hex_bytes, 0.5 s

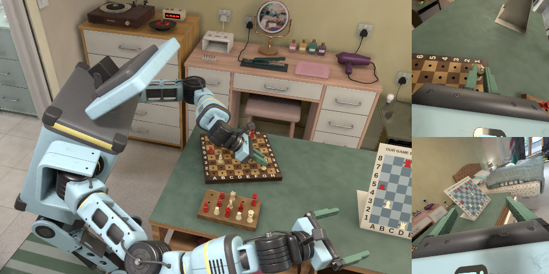R 357 680 527, 93 8 35, 34 15 -93, 110. L 236 845 977, 82 56 -6, -7 0 -100, 15. Base. Camera 1848, 1 60 80, 100 -2 0

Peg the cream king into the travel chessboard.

80080080080080080000079B806843800800800FFF800800800
